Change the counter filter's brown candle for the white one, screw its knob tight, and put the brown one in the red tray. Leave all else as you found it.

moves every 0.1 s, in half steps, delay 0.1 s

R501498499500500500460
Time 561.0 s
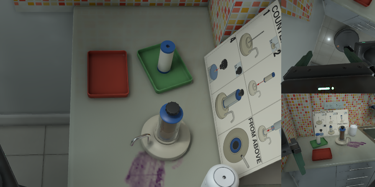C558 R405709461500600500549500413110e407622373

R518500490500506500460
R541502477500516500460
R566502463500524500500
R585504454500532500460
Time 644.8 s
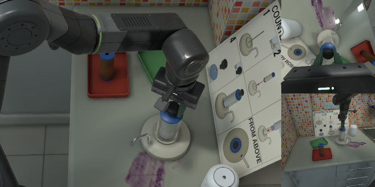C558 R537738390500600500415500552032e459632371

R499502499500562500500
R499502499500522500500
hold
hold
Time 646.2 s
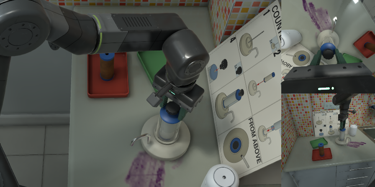C558 R537738389500600500416500555046e459632371

R499498499500390500500
R499500499500390500500
R497500500500390500500
R497498500500390500500
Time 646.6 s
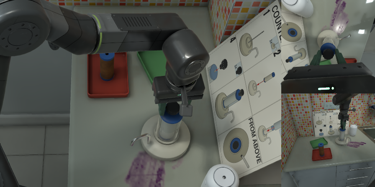C558 R537738389500600500403500474046e459632371

R497498500500392500500
R499498499500392500500
R499500499501390501500
R497500500501390501500
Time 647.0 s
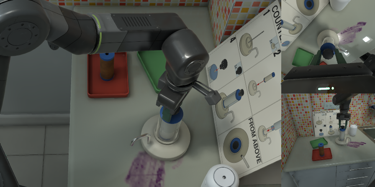C558 R537738389500600500454500411046e459632371

R499498501500390500500
R499498499499390499500
R499498499500392500500
R497498500500392500500
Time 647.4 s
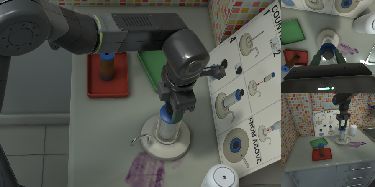C558 R537738389500600500536500407046e460632371

R497498500500390500500
R497498500500390500500
R499500499500390500500
R499500499500390500500
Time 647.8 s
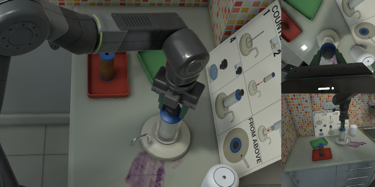C558 R537738389500600500593500464046e459632371

R499498499500392500500
R499498501500392500500
R499498501500390500500
R497500500500390500500
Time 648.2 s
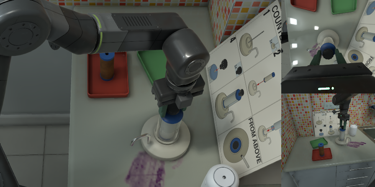C558 R537738390500600499589500545046e460632371

R499498499501390499500
R499498499501390499500
R499498499500392500500
R497500500500392500500
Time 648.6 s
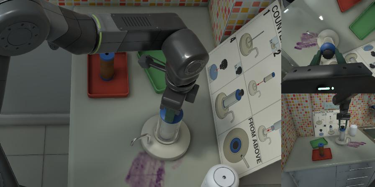C558 R537738389501600500526500597046e459632371

R497500500500416500500
R497498500500460500500
R497498500500490500500
hold
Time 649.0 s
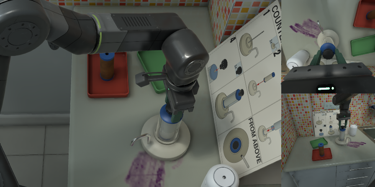C558 R537738390500600500478500597046e459632371

R499498499500500500460
R499498499500500500460
R499500499500502500460
R497500500500502500460
R497498500500500500490
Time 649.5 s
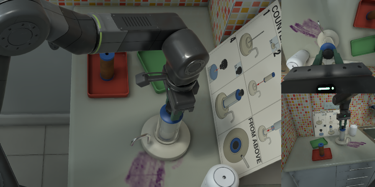C558 R537738390500600500478500597032e459632371

R497498500500500500490
R499498499500500500490
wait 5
R499500499500546500500
R499500499500592500500
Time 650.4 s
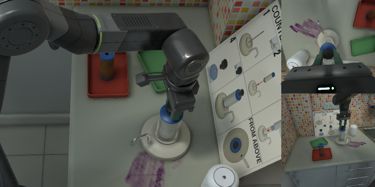C558 R537738390500600500482500598032e459632371

R499500499500608500500
R499500499500610500500
R499500499500610500500
R499500499500608500500
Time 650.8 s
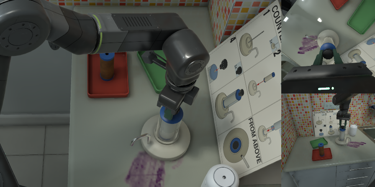C558 R537738389500600500560500580032e460632371

R499500499500608500500
R499500499500610500500
R497500500500610500500
R497500500500610500500
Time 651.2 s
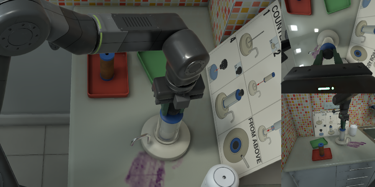C558 R537738389500600500600500509032e460632371

R497500500500610500500
R497500500500610500500
R499500499499610501500
R499500499500608500500
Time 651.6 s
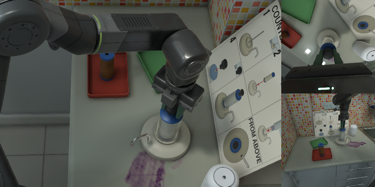C558 R537738389500600500573500432032e459632371

R499500499500608500500
R499500499500610500500
R497500500500610500500
R497500500500610500500
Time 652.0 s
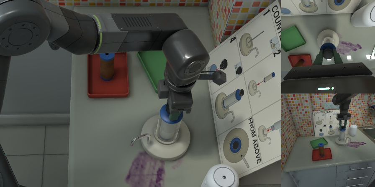C558 R537738390500600500499500400032e460632371

R497500500500610500500
R499500499500610500500
R499500499500610500500
R499500499500608500500
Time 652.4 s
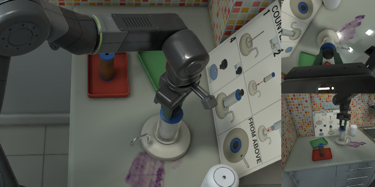C558 R537738390500600500425500434032e460632371

R499500499500608500500
R499500499500610500500
R499500499499610501500
R499500499499610501500
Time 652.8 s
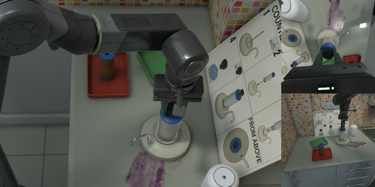C558 R537738390500600500401500511032e459632371

R499500499500610500500
R499500499500602500500
R499500499500562500500
R499500499500522500500
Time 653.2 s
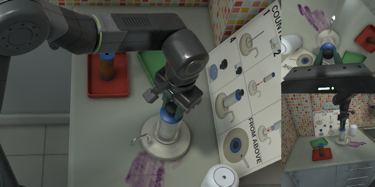C558 R537738390500600500436500577032e459632371

hold
hold
R499498499500500500514
hold
hold
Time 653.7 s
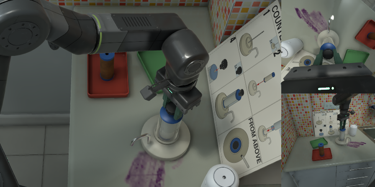C558 R537738390500600500440500580032e459632371

hold
R497500500500492500500
R497500500500452500500
R497498500500412500500
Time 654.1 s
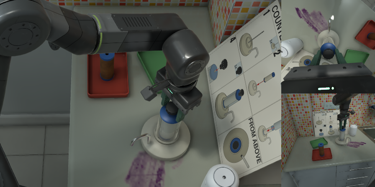C558 R537738389500600500438500578046e460632371

R497498500500394500500
R497498500500390500500
R497498500501390501500
R497498500501392501500
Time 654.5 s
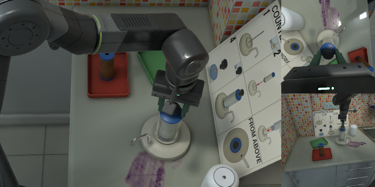C558 R537738389500600500401500515046e459632371

R499500499500392500500
R499500499500390500500
R499498501500390500500
R499498501501390499500
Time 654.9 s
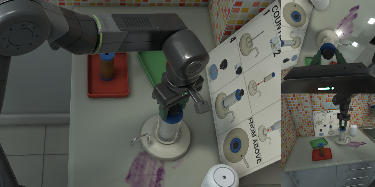C558 R537738389500600500423500437046e460632371

R499498499500390500500
R497498497500392500500
R497500500500392500500
R497498500500390500500
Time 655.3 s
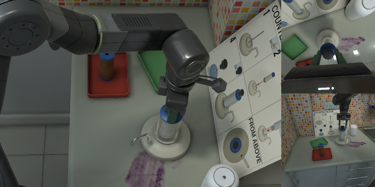C558 R537738389500600500495500400046e460632371

R499498499500390500500
R499498499500390500500
R497500500500390500500
R499500501500392500500
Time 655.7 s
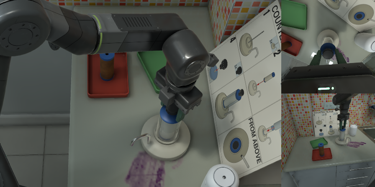C558 R537738389500600500571500430046e460632371

R499498499500392500500
R499498499500390500500
R497498500500390500500
R497498500500390500500
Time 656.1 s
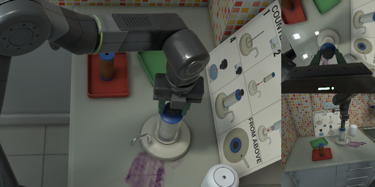C558 R537738389500600500600500506046e460632371

R499498499500390500500
R499498499501392499500
R497500500501392499500
R497500500500390500500
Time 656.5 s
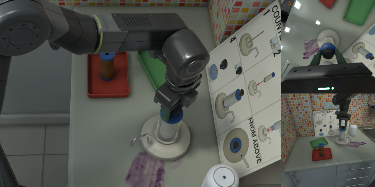C558 R537738389500600500563500578046e460632371

R500498500500390500500
R500498500500398500500
R497498500500438500500
R497498500500478500500
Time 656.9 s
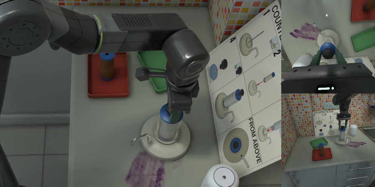C558 R537738390500600500486500599046e460632371

hold
R499500499500502500460
R497500500500502500460
R497498500500500500460
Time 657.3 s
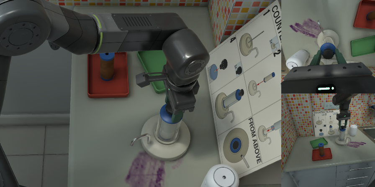C558 R537738390500600500477500597046e460632371

R497498500501500499462
hold
R497498500500500500500
hold
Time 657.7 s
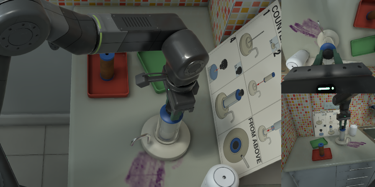C558 R537738390500600500477500597032e459632371

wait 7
R499498499500546500500
R499498499500594500500
R499500499500608500500
R499500499500608500500
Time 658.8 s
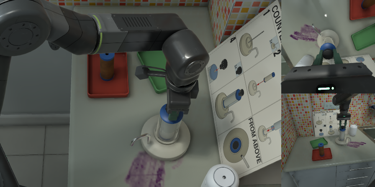C558 R537738389500600500512500599032e460632371

R499500499500610500500
R497500500500610500500
R497500500500610500500
R497500500500610500500
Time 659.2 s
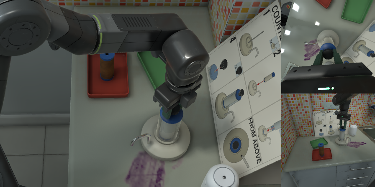C558 R537738389500600500581500558032e460632371

R497500500500610500500
R497500500500610500500
R497500500500610500500
R497500500500608500500
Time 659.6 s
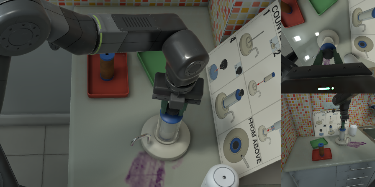C558 R537738389500600500598500478032e460632371

R497500500500608500500
R497500500500610500500
R499500499500610500500
R499500499500610500500
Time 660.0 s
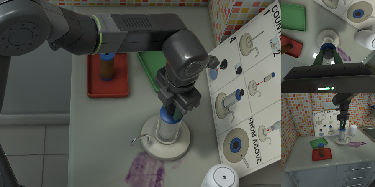C558 R537738389500600500549500413032e460632371

R497500500500610500500
R497500500500610500500
R497500500500610500500
R499500499500610500500
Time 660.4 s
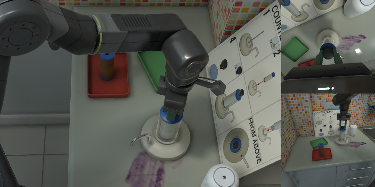C558 R537739390500600500468500405032e460632371

R499500499500608500500
R499500499500608500500
R499500499500610500500
R499500499500610500500
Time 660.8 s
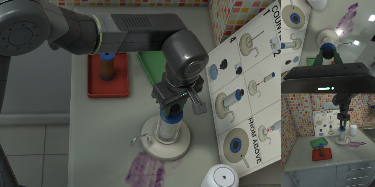C558 R537739390500600500408500460032e460632371

R499500499500610500500
R499500499500610500500
R499500499500610500500
R499500499500602500500
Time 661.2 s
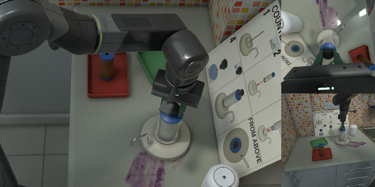C558 R537739390500600500409500541032e460632371

R499500499500562500500
R499500499500522500500
hold
hold
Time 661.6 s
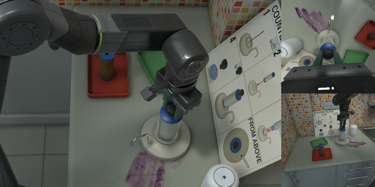C558 R537739390500600500439500579032e460632371

R499500499500500500514
hold
hold
hold
R497496500500492500500
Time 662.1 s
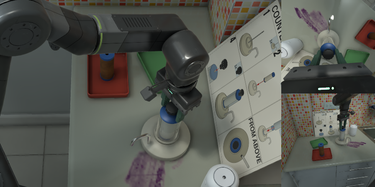C558 R537739389500600500440500580046e460633371

R497496500500452500500
R497496500500412500500
R497498500500394500500
R497498500500392500500
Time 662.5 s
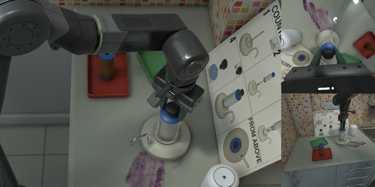C558 R537738389500600500416500554046e460632371

R497500500500392500500
R499500499500390500500
R499498499501390501500
R497498500501390501500
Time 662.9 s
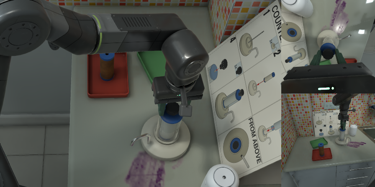C558 R537739389500600500403500474046e460632371

R497498500500390500500
R497498500500390500500
R499498499500392500500
R500500500500392500500
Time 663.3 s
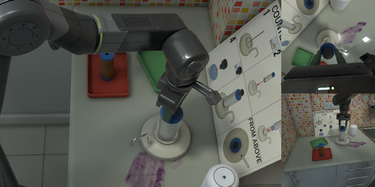C558 R537738390500600500455500411046e460632371

R500500500500390500500
R497498500500390500500
R497498500500390500500
R497498500500390500500
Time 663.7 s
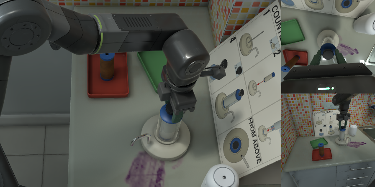C558 R537739390500600500536500407046e460633371

R499500499500392500500
R499498499500392500500
R497498500500390500500
R497498500500390500500
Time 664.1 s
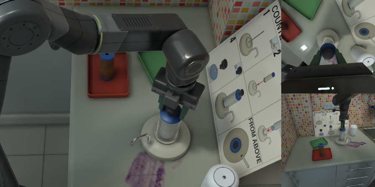C558 R537739389500600500593500464046e460633371

R499500499500390500500
R499500499500392500500
R497498500500392500500
R497498500500390500500
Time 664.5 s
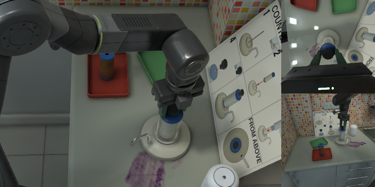C558 R537739389500600500589500545046e460633371

R499498499500390500500
R499498499500390500500
R497498500500390500500
R497498500500398500500
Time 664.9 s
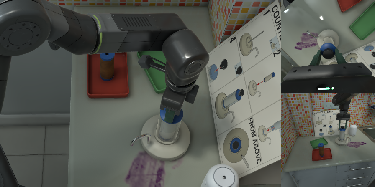C558 R537738389500600499526500597046e460632371

R499500499500438500500
R499500499501480501500
hold
R499498501500500500460
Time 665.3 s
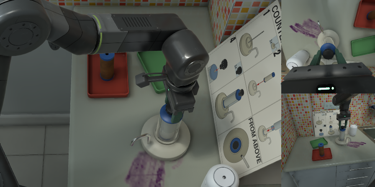C558 R537739389500600500477500597046e460633371

R497498500499500499460
R497498500500500500460
hold
hold
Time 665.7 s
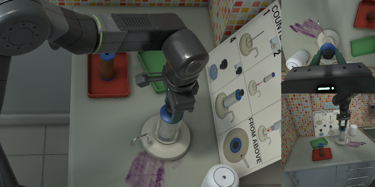C558 R537738390500600500477500597046e460632371

R499500499501500499490
R499500499501500499490
R499500499500500500490
hold
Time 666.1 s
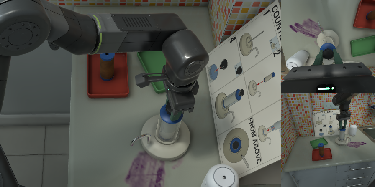C558 R537738389500600500477500597032e460632371

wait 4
R499500499500548500500
R499500499500594500500
R499500499500608500500
R499500499500608500500
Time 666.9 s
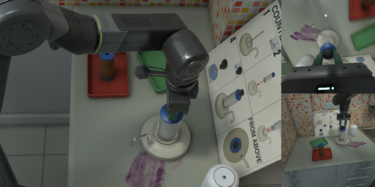C558 R537738390500600500512500599032e460632371

R499500499500610500500
R499500499500610500500
R499500499500610500500
R499500499500610500500
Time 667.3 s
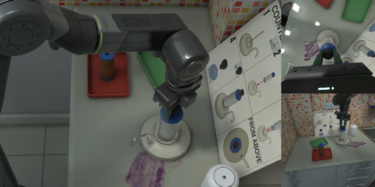C558 R537738390500600500582500558032e460632371

R499500499500610500500
R499500499499610501500
R499500499499608501500
R499500499500608500500
